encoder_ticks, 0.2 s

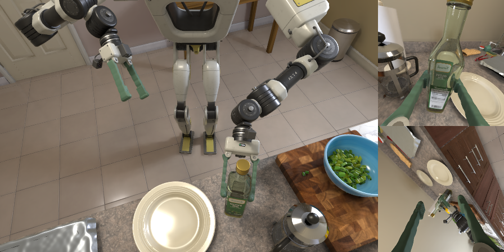R joints 94 46 -53 131 -74 -33 72, 592 -148 289, 69 44 -57, -71 24 -66, 91. L joints 84 30 -78 84 4 -46 73, 847 173 154, 94 -11 -32, -13 -99 -3, 60. Torso joints 507. Camera 1100 87 819, -59 -8 -80, -7 100 -5
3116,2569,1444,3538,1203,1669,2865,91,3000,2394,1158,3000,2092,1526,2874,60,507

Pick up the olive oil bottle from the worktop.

3217,2513,1346,3517,1172,1671,3050,85,3010,2426,1086,3062,2197,1533,2788,50,507
